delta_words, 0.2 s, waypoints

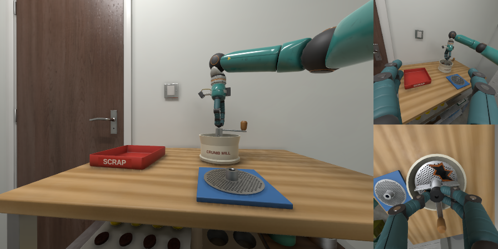R 127 -9 499, 1 100 0, 37 -1 93, 19, tips 0 -18 145, 12 17 146, -12 19 147. L -308 -176 145, 59 7 81, 81 -8 -58, 126, tips 0 75 145, 12 -74 147, -12 -74 147. Base. Head -25 0. Camera 142, 0 0 100, 100 0 0

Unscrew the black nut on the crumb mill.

R right 1 up 4 near 2 tipnear 1 ccw 27 close 15t500525488i500480491m500478491 L near 1 tipaway 0 B500500500 E500500
